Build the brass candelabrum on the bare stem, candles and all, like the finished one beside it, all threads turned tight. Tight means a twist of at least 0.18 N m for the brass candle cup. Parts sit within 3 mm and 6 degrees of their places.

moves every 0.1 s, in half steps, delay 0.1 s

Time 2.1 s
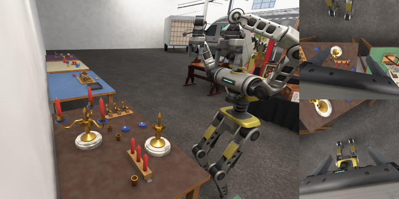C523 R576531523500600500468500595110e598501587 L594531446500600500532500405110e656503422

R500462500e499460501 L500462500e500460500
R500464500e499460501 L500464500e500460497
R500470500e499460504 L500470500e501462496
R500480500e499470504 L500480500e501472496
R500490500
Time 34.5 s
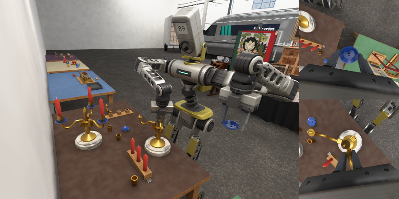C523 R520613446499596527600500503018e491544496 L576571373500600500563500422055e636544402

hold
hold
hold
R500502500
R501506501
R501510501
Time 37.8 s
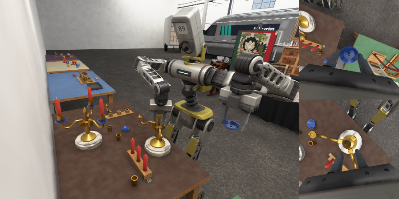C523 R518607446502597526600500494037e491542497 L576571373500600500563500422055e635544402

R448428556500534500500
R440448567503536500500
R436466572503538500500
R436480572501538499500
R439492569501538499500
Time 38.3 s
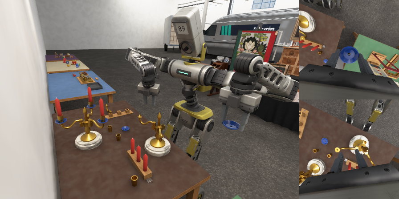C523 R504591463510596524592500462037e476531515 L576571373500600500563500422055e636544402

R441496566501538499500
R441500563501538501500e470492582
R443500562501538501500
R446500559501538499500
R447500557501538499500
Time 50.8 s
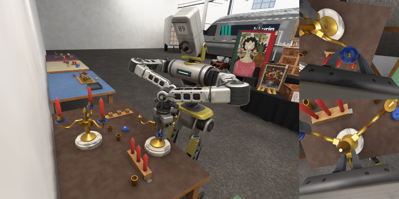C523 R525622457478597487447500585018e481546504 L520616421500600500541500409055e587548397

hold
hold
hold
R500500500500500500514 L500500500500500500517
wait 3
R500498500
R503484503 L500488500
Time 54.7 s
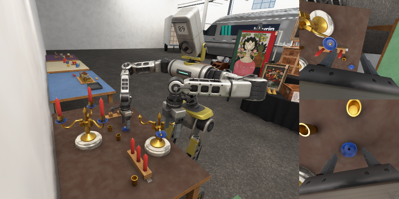C523 R464653499500600500447500585076e461564563 L529599403500600501541500409072e601543396

R499534499501500501500
R500538500
R500532500
R500518500
R500506500
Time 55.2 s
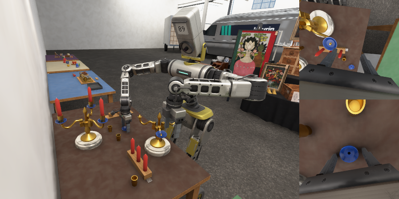C523 R464661499500600501447499585076e461568561 L529599403500600501541500409072e601543396

hold
R499500499500500500475
hold
hold
hold
hold
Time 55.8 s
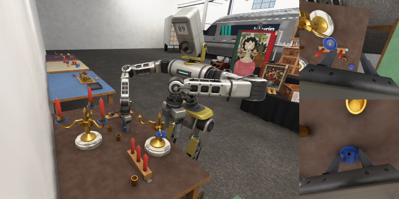C523 R463661499500600501447499585054e461568561 L529599403500600501541500409072e601543396

R500498500499500501496
hold
R500500500500500500500
hold
R500496500
R500478500
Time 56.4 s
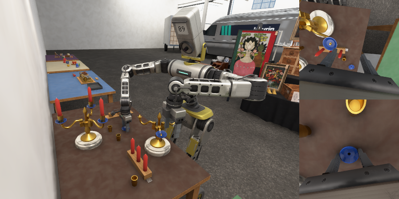C523 R464661499500600500447499585054e461568561 L529599403500600501541500409072e601543396

R500454500
R503428497
R506408494
R510396490
R517394483
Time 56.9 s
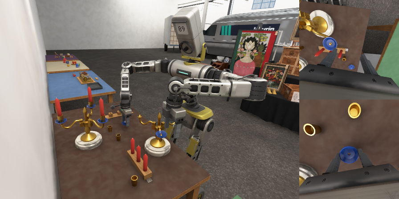C523 R464643498499600500447500585054e460559565 L529599403500600501541500409072e601543396

R527400470e496454484
R538408459e497456466
R549418447e498464448
R557426438e501466436
R559430434
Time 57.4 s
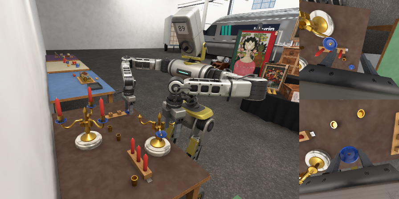C523 R474618488499600500447499585054e460548555 L529599403500600501541500409072e601543396

R557432436
R554442439
R549456444
R539488457
R525518471
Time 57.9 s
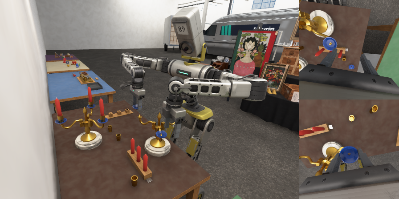C523 R488603471499600501447499585054e463542537 L529599403500600501541500409072e601543396

R511536486
R504536496
R500524500
hold
hold
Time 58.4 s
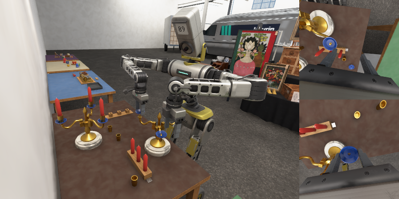C523 R491610469500600500448500585054e463546535 L529599403500600501541500409072e601543396

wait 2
R500502500
R500506500
R499510501
R499512501499500501500
R500512500
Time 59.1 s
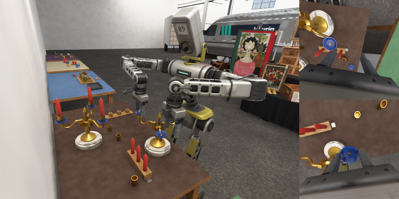C523 R490612469499600500447499585054e463547535 L529599403500600501541500409072e601543396

R501510499
R499510499
R500510500
R500510500
R500512500
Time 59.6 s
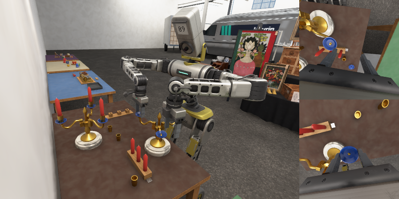C523 R490615469499600500447500585054e463548534 L529599403500600501541500409072e601543396

R500510500
hold
R500502500
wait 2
R500502500500500500518
hold
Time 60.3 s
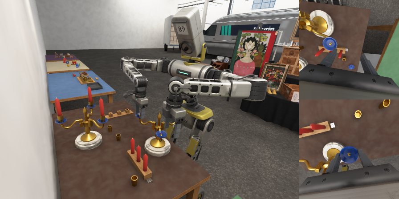C523 R490616469499600500447500585059e463549534 L529599403500600501541500409072e601543396

hold
hold
R500496500
R500482500
R500464500
R501450501e501470504
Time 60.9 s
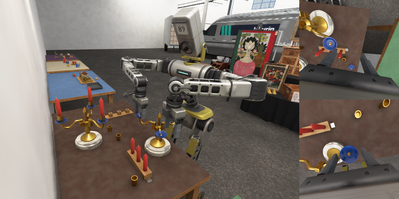C523 R490614469499600500447500585072e463547535 L529599403500600501541500409072e601543396

R500444500e503468503
R500454500e501478504
R500472500499500499500e501486504
R500488500
hold
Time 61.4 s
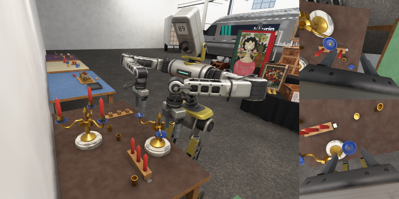C523 R490603469499600499447501585072e463542536 L529599403500600501541500409072e601543396

hold
R500500500
B500500494
B500500481
L499500501 B500500465
L497500503 B500500450
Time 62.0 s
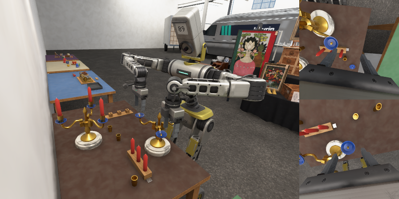C523 R489602472499600499451500587072e464542542 L525599405500600501537501407072e594543395

R499500501 B500500439
L499500501 B500500432
R500500503 B500500431
B500500435
R500500500 L500500500 B500500443
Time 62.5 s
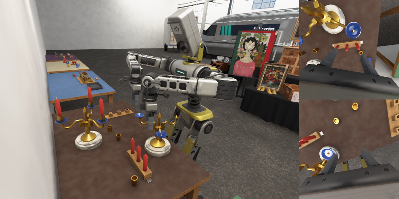C523 R480602495499600499472501596072e473542570 L499599421501600500514500401072e563543395

B500500455
B500500470
L501500499 B500500487
R501500496 L503500497
hold
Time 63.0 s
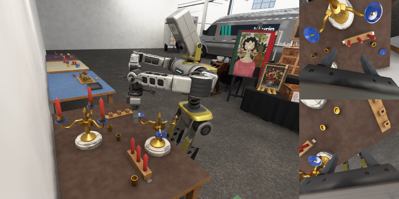C523 R477602507499600499484501599072e478542579 L488599432501600500502500400072e551543397

hold
hold
L498508484500508497504
L498520465500518494500
L498532442498532493500
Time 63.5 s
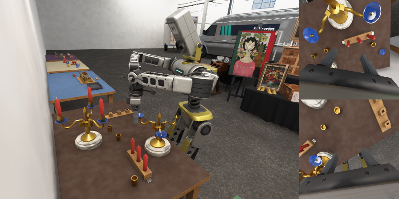C523 R478602507499600499484501599072e478542579 L488600429502600500498500400076e551544397

L496540427498546490500
L493544415497562486500
L493548410494574483500
L495548408488580483500e485510507
L493546407484584485500e485508507
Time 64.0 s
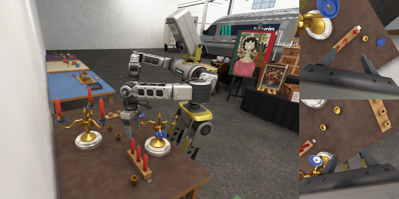C523 R477603507499600499484501599072e478542579 L486612408512599493448501415076e549549397

L489544408484586487500e486510506
L490546410483588489500
L488544410480588492500
L485542410477586495500
L483544408477586497500
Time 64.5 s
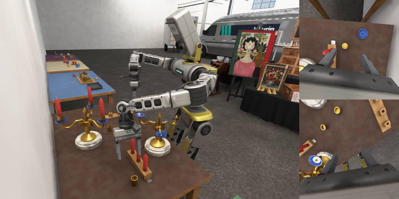C523 R478603507499600499484501599072e478542579 L484623386509595471405500470076e548552398

L482548410479584502500e531514485
L482554413480580506500
L481558422482572507500
L487566442487560507500
L488570463490546507500
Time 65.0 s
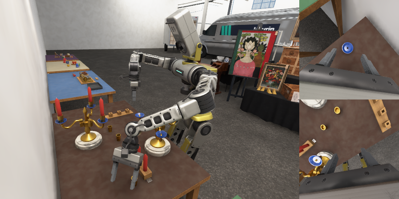C523 R478602507499600499484501599072e478542579 L479637362480588456409500542076e555557395

L491558483494528506500
L494540497497512503500
L499518501
L499506501
L499500501501500501500
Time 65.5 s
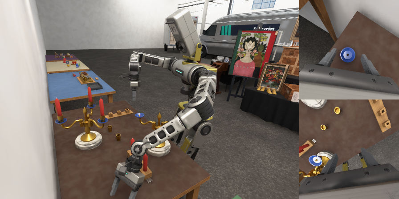C523 R477602507499600499484501599072e478542579 L478650357467585458422500562076e554564395

hold
hold
hold
L500512500
L499524499
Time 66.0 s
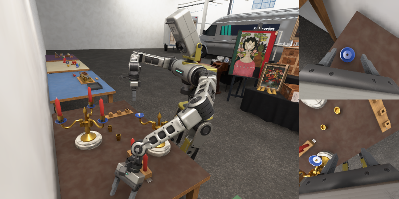C523 R478602507499600499484501599072e478542579 L477650357467585459422500562076e554565395

L500534500
L500536500
L500534500
L500524500
L500512500
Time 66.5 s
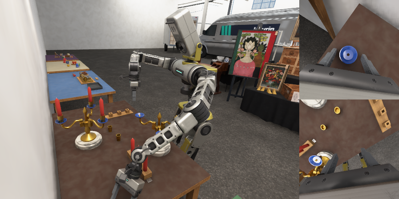C523 R478602507499600499484501599072e478542579 L477659357467585459422500562076e551570398

L500504500
hold
L500500500500500500475
hold
hold
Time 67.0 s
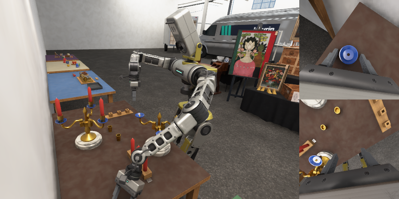C523 R478602507499600499484501599072e478542579 L477659357467585459422500562055e551571398

hold
hold
L500500500500500500494
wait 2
R487508513500500500476 L500482500
R472518529 L501462501e511470489
R454528547 L503440511
R440536559 L503430528
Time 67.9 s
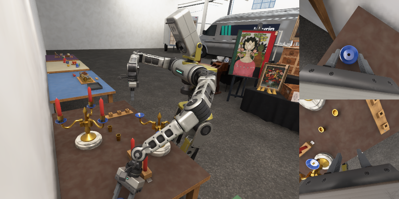C523 R472606512499600499484501599048e479544584 L478652358467585459422500562055e554565396

R433542566 L506430551
R430544569 L509436571
R429544570 L512444582
R429542570 L512448585
R429544570501500499500 L512450588
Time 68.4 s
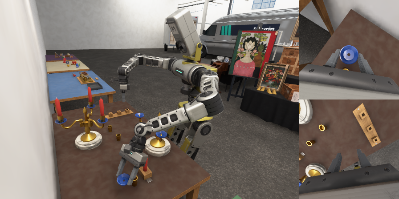C523 R453618531499600499484501599048e482551597 L480635376467585459422500562055e563556392

R429544570 L512450588
R429542570e504516516 L512450588e499480499
R430542569e504514510 L512450588e492478503
R434540564 L509454582
R441538560 L511460572499500499500
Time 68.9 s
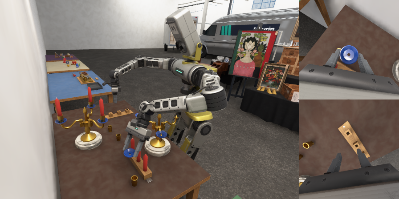C523 R435629550501600499484501599048e483556600 L484622399467585459422500562055e563551392

R454526544 L508470555
R469518529 L505480535
R485508513 L502490516
L500498506
hold
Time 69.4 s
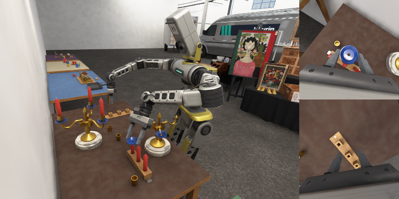C523 R428634557500600500484501599048e483559599 L485617408467585458422500562055e561550392

hold
B500500501
B497500508
B492500522
R500498497 L503500497 B486500538
R501498496 B482499552
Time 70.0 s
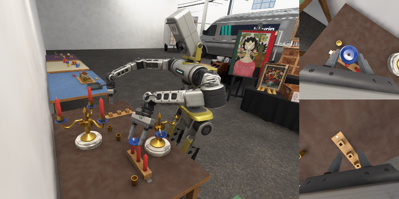C523 R428634551500600500480500598048e481559594 L492617405469585457419501559055e572550392

B478499562
R501500499 L503498500 B476498568
L503498500 B475498571
B476498570
B478499564
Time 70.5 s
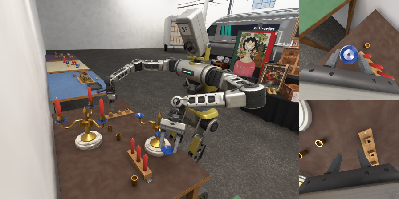C523 R437634518500600500457500590048e477559572 L535617392480585450407500537055e616550400

B481499555
B485499542
B490500528
R497502503 L496500501 B496500513
R497502503 L494502500 B500500512
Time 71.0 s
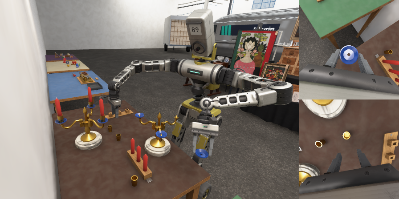C523 R447633498500600500442500582048e478559560 L564617389489585448402500522055e639550409

R497502503 B501500525
R501500499 L501500499 B500500543
R504498496 L507500498 B500500553
B500500554
B500500545
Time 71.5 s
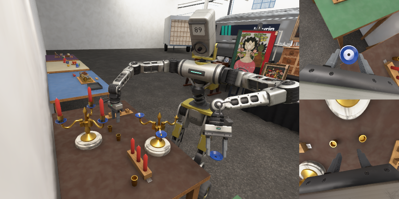C523 R452634478500600500432500573048e475559541 L583617386496585447400500508055e657550416

B500500529
L497498500
R497500503
hold
L500500500
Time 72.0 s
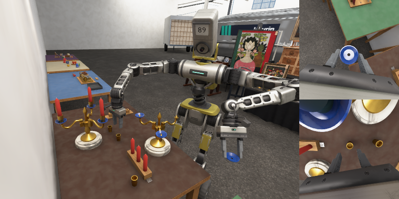C523 R456634468500600500427500568048e474559535 L593617385500585447400500501055e663550419

hold
hold
hold
R500516500 L492496517
R501532501 L479490536
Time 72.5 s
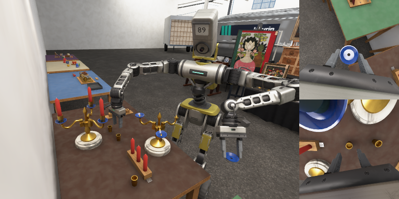C523 R456635468500600500427500568048e474560535 L593616386500585447400500501055e662550419

R501548501 L467486557
R501556501 L458482571
R501548501 L454480581
R500532500 L452480587
R500516500 L452478590e422484488
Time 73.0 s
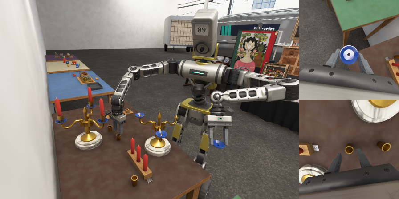C523 R457647468500600500427500568048e476565533 L582612406500584446400500501055e649548415

L449478590e414482491
L450478588e408486497
L450480588e407488501
L450480588e401488510
L450480588e398466521
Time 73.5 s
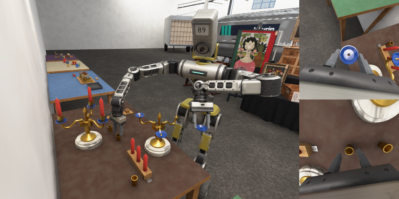C523 R457647468500600500427500568048e476566533 L569606430500584446400500501055e624544416

L450480588e396450535
L449478587e400446545
L450478588e406444556
L450480588501500501500e413460560
L450488588e417480562
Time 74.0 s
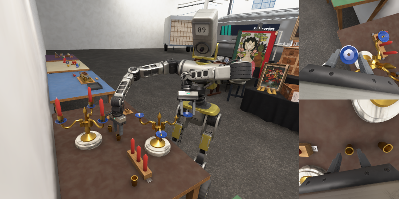C523 R457647468500600500427500568048e476566533 L555600454500584446400500501055e597531429

L453500583e424480566
L465522564e440492556
L478540543e455514537
L488542521
L494536506
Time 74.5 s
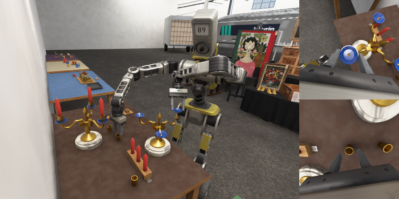C523 R457647468500600500427500568048e476566533 L547606469500585447400500501055e582532442

L500520500
hold
L500500500
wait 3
L500502500
L500506500
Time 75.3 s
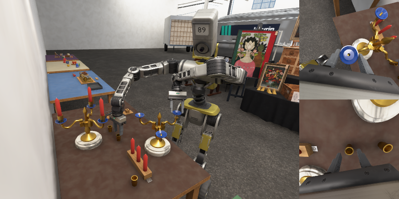C523 R457647468500600500427500568048e476566533 L547609469499585447400500501055e582533442

L500510500
L500512500
L500512500
L500510500
L501512501
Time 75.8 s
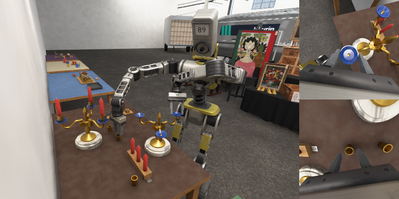C523 R457647468500600500427500568048e476566533 L547611469499585447400500501055e581535442

L500516500
L500500500
hold
hold
hold
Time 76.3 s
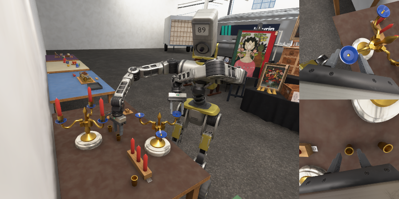C523 R457647468500600500427500568048e476566533 L547612469499585447400500501055e581535442

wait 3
L500502500
hold
L500504500
L500504500
L500504500
L500504500
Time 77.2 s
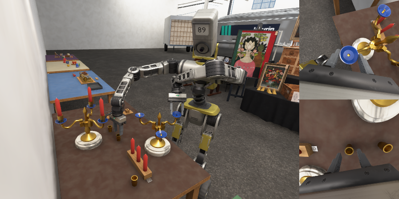C523 R457647468500600500427500568048e476566533 L547612469499585447400500501055e581535442

L500506500
hold
L500504500
L500504500
L500504500
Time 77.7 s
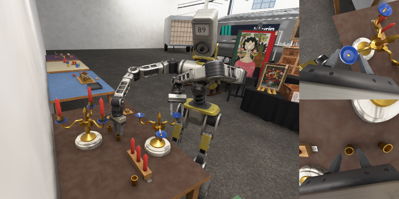C523 R457647468500600500427500568048e476566533 L547614469499585447400500501055e580536442

L500504500
L500504500
L500504500
L500506500
hold
